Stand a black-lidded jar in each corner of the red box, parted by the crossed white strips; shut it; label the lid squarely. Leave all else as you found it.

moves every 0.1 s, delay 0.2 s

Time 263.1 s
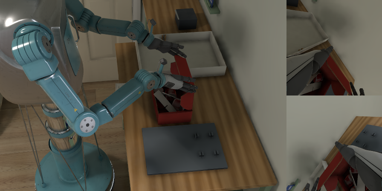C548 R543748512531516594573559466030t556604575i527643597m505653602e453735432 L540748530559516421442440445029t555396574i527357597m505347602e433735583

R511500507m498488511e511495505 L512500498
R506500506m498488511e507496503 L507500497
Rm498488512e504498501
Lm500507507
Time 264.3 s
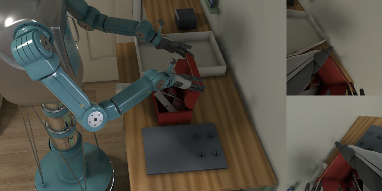C548 R551749513531516594573559465030t556604575i527643597m505653603e459732435 L548749531559516421442440445029t555396574i527357597m505347601e439733582

R515507507 L517506498
R515508507 L516508498
R515509506m498492507 L516508498m498508508
R514509506m498493507 L515509498m498508509
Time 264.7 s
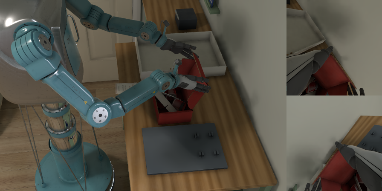C548 R558752514531516594573559466030t556604575i527643597m505653603e464729438 L555752532558516420442440445029t555396574i527357597m505347602e444730580

R512509506m498492507 L514509498
R509508506m498493507 L510507498m498507508
R506506505 L507505497m497507507
Rm497492507
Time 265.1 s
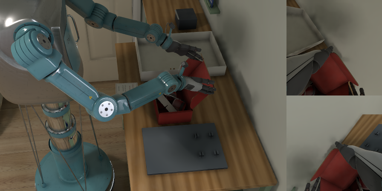C548 R563755515531516594573559466029t556604575i527643597m505652603e468726442 L560755533558516420442440445029t555396574i527357597m505347603e449727578

Rm497493507 Lm497506506
Rm497494507
hold
hold
